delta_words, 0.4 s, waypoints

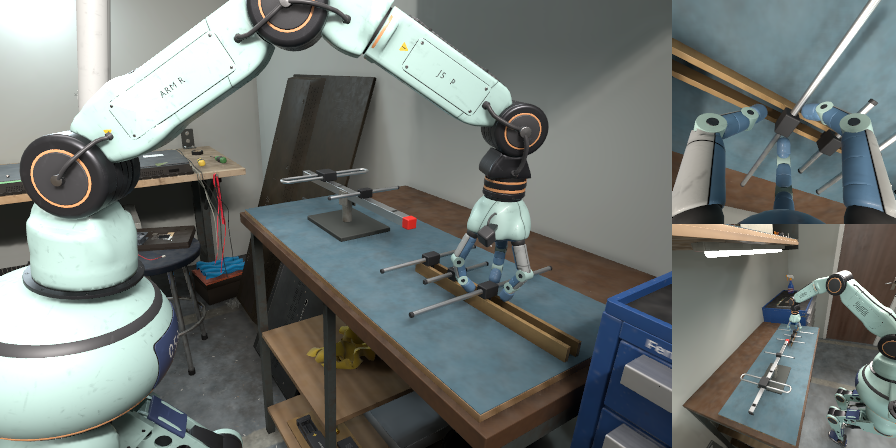R 249 336 624, -1 100 0, -49 -1 87, 46, tips 0 -31 146, 28 16 146, -28 15 146. Base. Camera 396, 0 35 94, 100 0 0

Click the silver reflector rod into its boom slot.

R down 5 tipaway 0 close 13t500507500i496497500m505497500
